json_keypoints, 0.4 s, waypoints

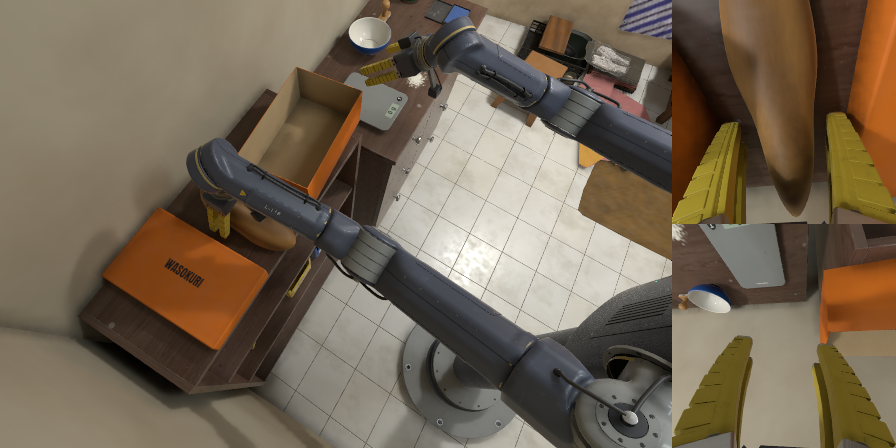R 827 -8 1103, 71 17 -69, -20 98 3, 78. L 749 476 970, 10 4 -99, -41 91 0, 97. Camera 300 492 1812, 31 -22 -93, -57 -82 1
{"right": {"points": [742.3, -28.0, 1186.1, 837.1, -56.0, 1102.2, 817.0, 39.8, 1104.7]}, "left": {"points": [737.8, 471.2, 1089.5, 724.9, 529.8, 970.1, 773.6, 422.9, 970.1]}}

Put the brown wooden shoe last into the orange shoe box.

{"right": {"points": [742.8, -28.7, 1185.9, 837.4, -56.3, 1102.0, 817.5, 38.6, 1104.5]}, "left": {"points": [737.5, 471.3, 1085.4, 725.0, 529.7, 966.0, 773.5, 423.1, 966.2]}}
